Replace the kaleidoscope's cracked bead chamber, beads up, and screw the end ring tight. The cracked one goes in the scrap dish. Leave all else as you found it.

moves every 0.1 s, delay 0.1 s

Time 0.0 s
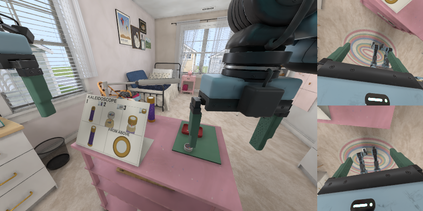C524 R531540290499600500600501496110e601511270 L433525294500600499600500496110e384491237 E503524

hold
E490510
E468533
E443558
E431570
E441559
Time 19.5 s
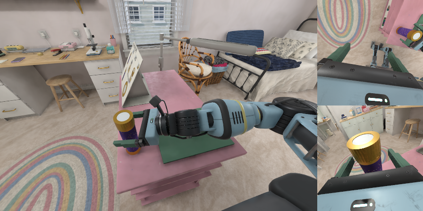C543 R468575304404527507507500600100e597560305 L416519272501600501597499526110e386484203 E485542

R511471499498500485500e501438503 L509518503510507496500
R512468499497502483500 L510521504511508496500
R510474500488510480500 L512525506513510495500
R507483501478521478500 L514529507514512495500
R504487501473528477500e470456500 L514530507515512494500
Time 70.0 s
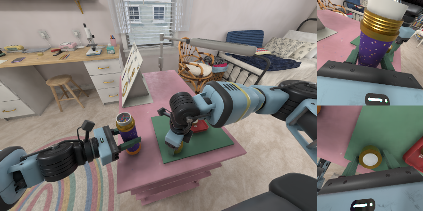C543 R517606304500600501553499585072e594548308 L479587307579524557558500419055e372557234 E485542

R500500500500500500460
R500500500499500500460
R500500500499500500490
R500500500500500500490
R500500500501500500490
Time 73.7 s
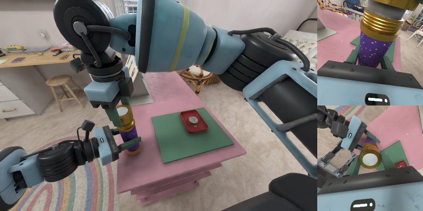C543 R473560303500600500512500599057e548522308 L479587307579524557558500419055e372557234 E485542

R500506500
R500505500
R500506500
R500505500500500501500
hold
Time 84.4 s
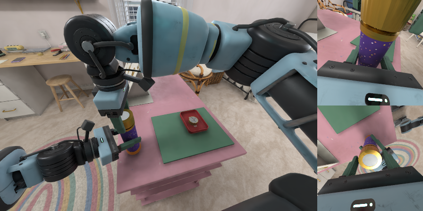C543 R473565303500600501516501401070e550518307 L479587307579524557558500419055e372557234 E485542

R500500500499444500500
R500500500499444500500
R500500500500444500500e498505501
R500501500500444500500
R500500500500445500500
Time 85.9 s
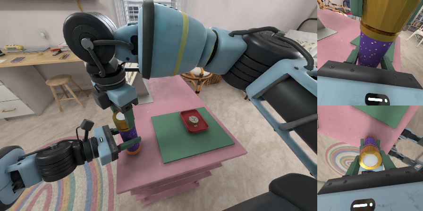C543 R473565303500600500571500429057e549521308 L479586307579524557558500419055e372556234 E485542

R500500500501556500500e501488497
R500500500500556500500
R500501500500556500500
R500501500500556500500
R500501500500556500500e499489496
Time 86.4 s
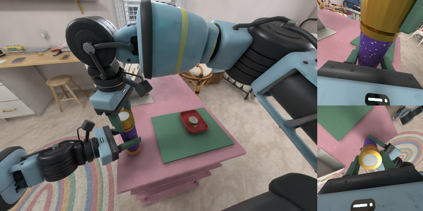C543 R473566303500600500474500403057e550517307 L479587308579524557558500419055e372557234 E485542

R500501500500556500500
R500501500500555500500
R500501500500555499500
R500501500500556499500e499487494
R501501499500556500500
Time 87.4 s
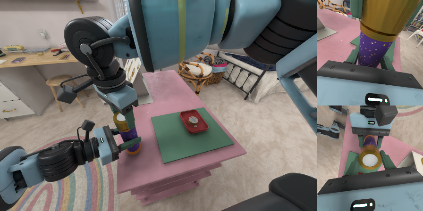C543 R473566303500600501429499571057e550504301 L479587307579524556558500419055e372557235 E485542

R500501500500535500500
R500501500
R500501500499502499500
hold
hold
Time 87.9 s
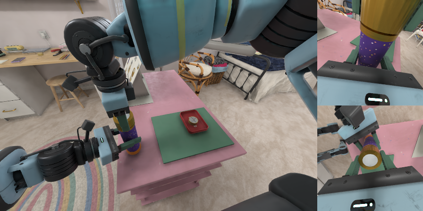C543 R473566303500600500464500593057e549500299 L479587307579524556558500419055e372557235 E485542

R501501500500476500512
R500501499499453499500
R500500500499444499500e502523513
R500499500500444500500
R500500501500444500500
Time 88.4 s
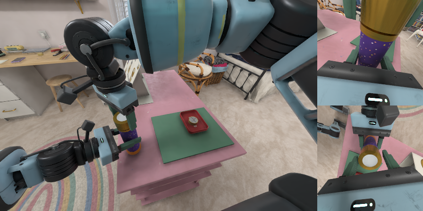C543 R473566303500600500415500552069e550506302 L479587307579524557558500419055e373557234 E485542

R500500500500444500500
R500500500500445500500
R500500500500445500500
R500500500500444499500
R500500500500444499500
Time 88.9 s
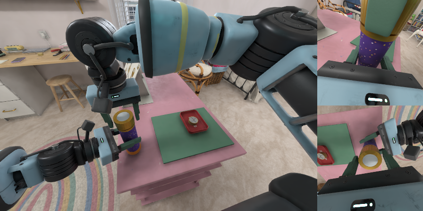C543 R473566303500600500412500453069e550514306 L479587307579524557558500419055e372557234 E485542

R499500500500445500500e500503501
R499500500500446500500
R500500500500446500500
R500500500499445500500
R500500500500445500500
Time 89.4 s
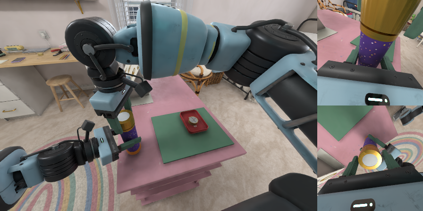C543 R473566303500600500495500400069e549518307 L479587307579524557558500419055e372557234 E485542

R500500500500444500500e499507502
R500500500500444499500
R500500500500444499500
R500501500500444500500
R500500500500444500500
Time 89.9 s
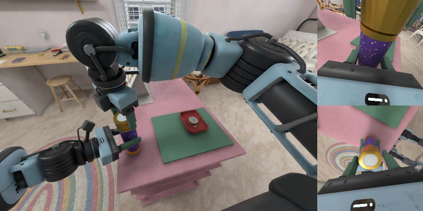C543 R473567303500600500584500446069e549523308 L479587308579524557558500419055e373558234 E485542

R500500500500445499500
R500500500500445499500e498504501
R500500500500444500500
R500500500500444500500
R500500500500444499500
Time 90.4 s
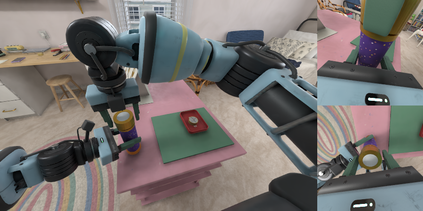C543 R473566303500600500589500546069e548527309 L479587307579524557558500419055e372557234 E485542

R500500500500447499460
R500500500500465500460e500499500
R500500500500490500460e502492499
R500500500500518500490e503487497
R500500500500541500490
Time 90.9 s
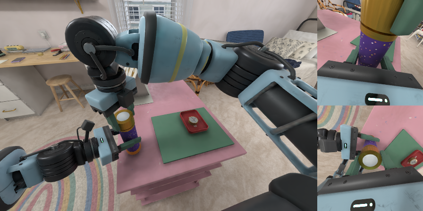C543 R473566303500600500550500587058e548527309 L479587307579524557558500419055e372557234 E485542

R500500500500552500490e503490498
R500500500500554500500
R500500500500553500500
R500500500500553500500
R500500500500553500500e501489497
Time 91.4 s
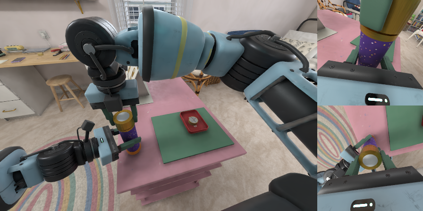C543 R473566303500600500600500509058e549522308 L479587307579524557558500419055e372557234 E485542

R500500500500554500500
R500501499500554500500
R500501500500553500500
R500501500500553500500
R500501500500554500500
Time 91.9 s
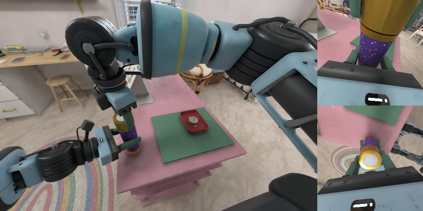C543 R473566303500600500562500421058e550517307 L479586307579524557558500419055e372557234 E485542

R500501500500554500500
R500501500500553500500
R500501500500553500500
R500501500500553500500
R500501500500554500500
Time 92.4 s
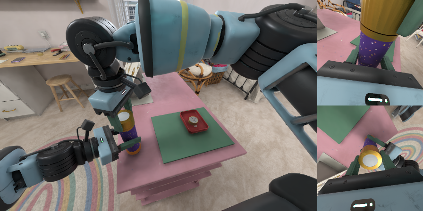C543 R473566303499600500476500403058e550513305 L479586307579524557558500419055e372557234 E485542

R500501500500552499500
R500501500500538499500e499489495
R500501500500521500500
R500501500500513500500
R500501500500512499500
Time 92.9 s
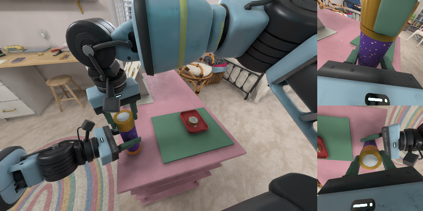C543 R473566303499600500416500446058e550509303 L479587307579524557558500419055e372557235 E485542

R500501500500511499500
R500501500500511500500
R501501500500512500500
R500501500500512500500
R500501500500511499500
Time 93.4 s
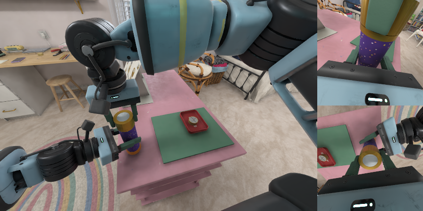C543 R473566303499600501406500466058e550507303 L479587307579524556558500419055e372557234 E485542

R500501501500511499500
R500501501499512500500
R501501501500512500500
R500500500500512500500
R500500500500512499500
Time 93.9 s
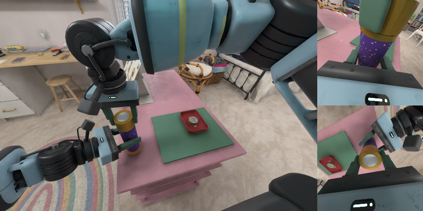C543 R473566303500600500401500487058e550506302 L479587307579524556558500418055e372557235 E485542

R500500500500511499500
R501500500500509500500
R501500500500509500500e499504502
R500500501500509500500
R500500501499508500500
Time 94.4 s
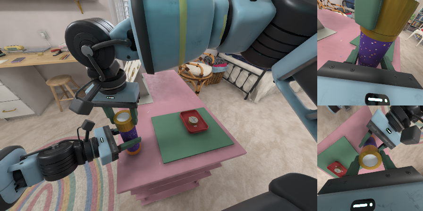C543 R473566303500600501400500505058e550506302 L479587307579524556558500418055e372557235 E485542

R500500500500509500500
R500500499500497500500 L500500500500500500500
hold
hold
hold
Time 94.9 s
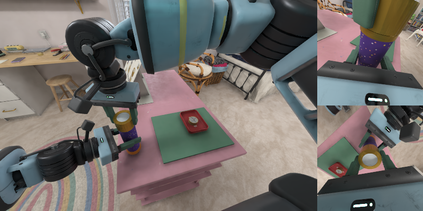C543 R473566303499600500400499509057e550506302 L479587307579524556558500418055e372557234 E485542

hold
R500500499500504500500
R500500499500509500500
R500500500500508500500
R500500500500504500523 L500500501500499500526
R500500500500502500500
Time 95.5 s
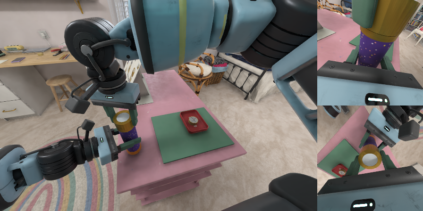C543 R473566303500600501401500515057e550506302 L479587307580524554556500417055e372556235 E485542

hold
hold
R500500500500499500500 L499500499500499500503
R500499500500490500500 L496499497
R500497500500480500504 L492497494500500500506
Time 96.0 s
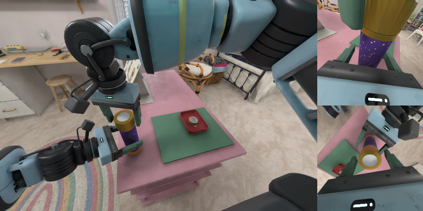C543 R473566303500600501401500514080e550506302 L479586307579524556557500418084e372556235 E485542

R501494500500467500500 L486496491
R501492500500457500500 L482495488499500500508
R501492500500452500500 L478493485
R501492500500450499505 L476492484500500500507
R501492500500449499500e500505502 L477493485
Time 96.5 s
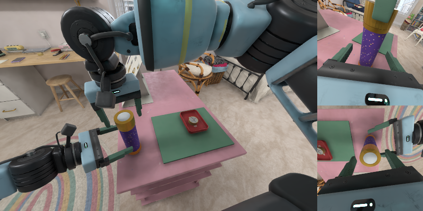C543 R474563303499600501416500445089e551509304 L470584301579525556557500418104e367552226 E485542

R501492500500449499500e500505502 L480494487500500499504
R502492500500450500500e501506503 L484495489
R502492500500451500505e501506503 L487496491
R502493499500453500500e500505502 L491497493
R502494499500457499500 L493498496
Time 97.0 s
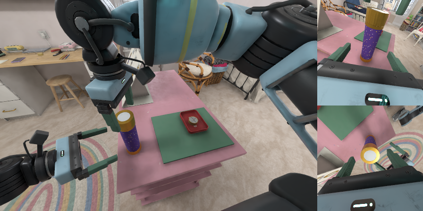C543 R474558303499600501495501400094e551513305 L460581294579524556558500418109e363546213 E485542

R503494500500461499500
R503494500500465500505
R503496500500468500500 L500500500
R503497500500470500500
R503497500501472500500
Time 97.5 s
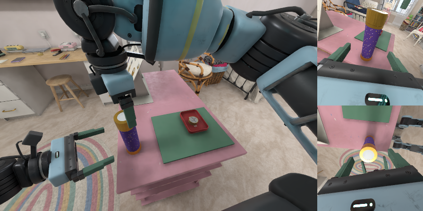C543 R476555303499600501559501419099e551515306 L459580293579524556557500418109e363545211 E485542

R504497500503473502500
R504497500506474505500
R505497501508475507500
R505498501509474509500e525505504
R506500501509471510500e529507504
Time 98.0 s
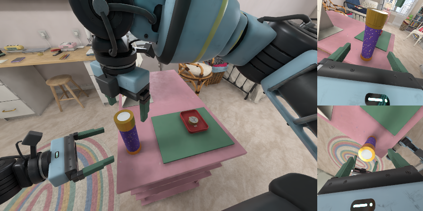C543 R478554303491599507588511454099e557517308 L459580293579524556557500418109e363544211 E485542

R506501501510468511500
R506502500511465512500
R506504499512465512500
R505504499512465512500
R504505498512463513500
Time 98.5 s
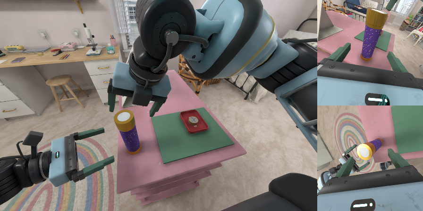C543 R481555303461591513590536523099e574526310 L459581293579524556557500418109e363545211 E485542

R504508498514463514500
R505514500521468517500e541535493
R505519501528473523500e549539485
R503523500532475527500
R502524499534477528500
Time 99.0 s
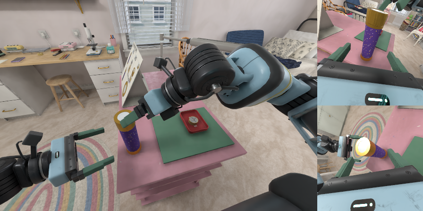C543 R484561303431571510551538577099e595544307 L459580293579524556557500418109e363545211 E485542

R502523498531481526500
R502518498526484522500
R501513498518488516500
R501508499512492511500e511502492
R500504499506496506500e505496498
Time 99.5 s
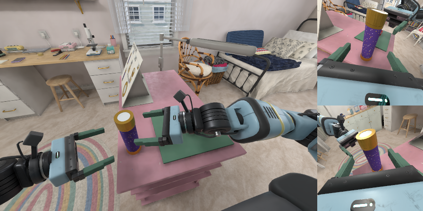C543 R485572302404527507508503600099e613564295 L459581293579524556557500418109e363545211 E485542

Re502498500
hold
hold
R489503502500500500497
R478506504500500500482e478506513
R469509505e470510516
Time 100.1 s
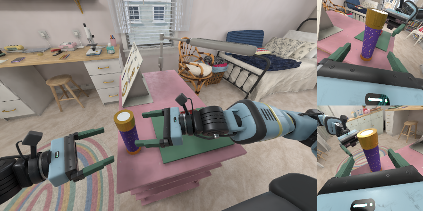C543 R483573302403524506506499600096e613564295 L459580293579524556557500418109e363545211 E485542

R466508504500500500492e466515515
R472507503e471517510
R481504502
R491502501
hold
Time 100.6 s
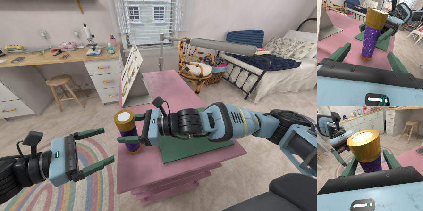C543 R469577304403524506506500600074e598570301 L459580293579524556557500418109e363545211 E485542

hold
R501500500500500500460
R500500500500500500460
R500500500500500500460
R500500500500500500460
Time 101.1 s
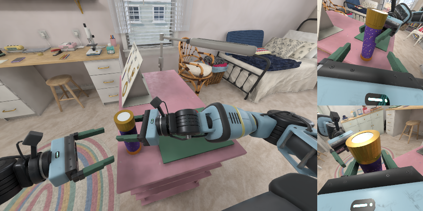C543 R468577304403524506506499600056e597571301 L459580293579524556557500418109e363545211 E485542

R500500500500500500490
R500500500500500500490
R500500500500500500490
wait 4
R500490500
R501478501
R504468506
R508466514
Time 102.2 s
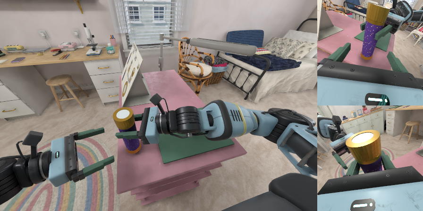C543 R468573304403524506506500600055e597568302 L459580293579524556557500418109e363545211 E485542

R514475528500503500500
R520487541500506500500e518466497
R525495549500509500500e520473494
R527497552500512500500e518486492
R527499552500514500500e514496492
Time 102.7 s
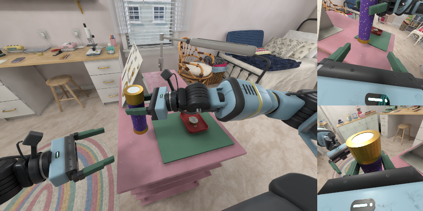C543 R476562321404524514514500599055e605551302 L459580293579524556557500418109e363545211 E485542

R527499553500514500500e512498493
R527500553500513500500
R527500553500513500500
R527499553500514500500
R528499553500514500500
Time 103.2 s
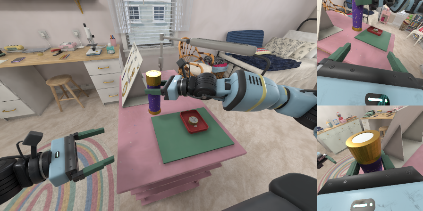C543 R490562350410524537538500593055e611550299 L459580293579524556557500418109e363545211 E485542

R528499552500513500500
R528499552500513500500
R528499552500514500500
R528499552500514500500
R528499552500513500500
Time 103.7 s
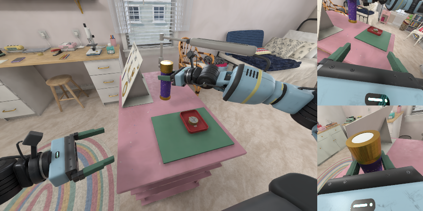C543 R505562379422524558560500580055e609550300 L459580293579524556557500418109e363545211 E485542

R528498552500513500500
R528498552500513500500e483495510
R528499551500514500500e480495511
R527501549501513500500
R524505545500512500500
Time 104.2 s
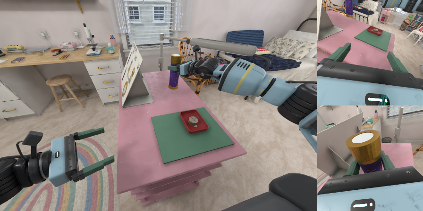C543 R519561404437524574576500565055e601549304 L459580293579524556557500418109e363545211 E485542

R518515534500511500500
R512523522500509500500
R506524511500507500500
R502517504500505500500
R500509500
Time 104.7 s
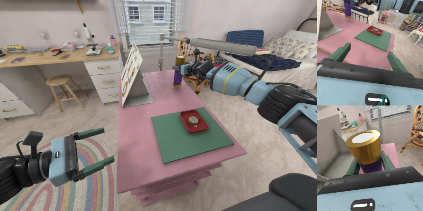C543 R529570423453524585588500548055e591554308 L459581293579524556557500418109e363545211 E485542

hold
hold
hold
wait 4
R499500500
R499502500
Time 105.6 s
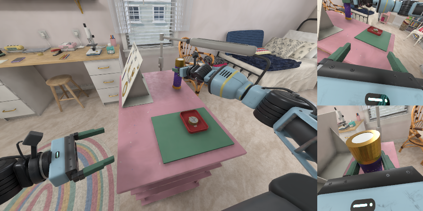C543 R529573423455524586589500546055e591556308 L459581293579524556557500418109e363545211 E485542

R500505500
R501505500
R500505499
R500504499
R500503500
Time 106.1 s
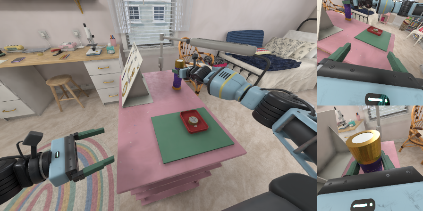C543 R529575423455524586589500546055e590558308 L459581293579524556557500418109e363545211 E485542

R500502500
R500502500
R500503500
R500503500
R500504499
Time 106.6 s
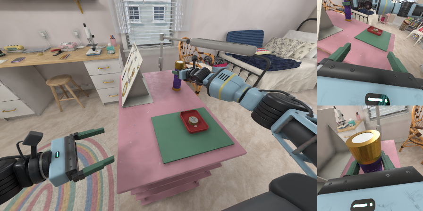C543 R529577423455524586589500546055e590559308 L459580293579524556557500418109e363545211 E485542

R500499500
hold
hold
hold
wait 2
R500500500500500500531
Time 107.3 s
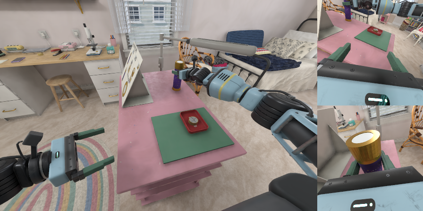C543 R529577423455524586589500546055e590559308 L459581293579524556557500418109e363545211 E485542

hold
hold
hold
hold
hold
R502499495500500500507
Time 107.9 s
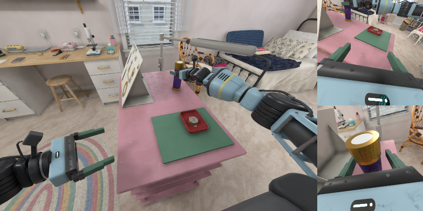C543 R529576423455524586589500546086e590559308 L459580293579524556557500418109e363545211 E485542

R507497486
R513493476500500500515
R519489466
R521485459500500500504
R522483456
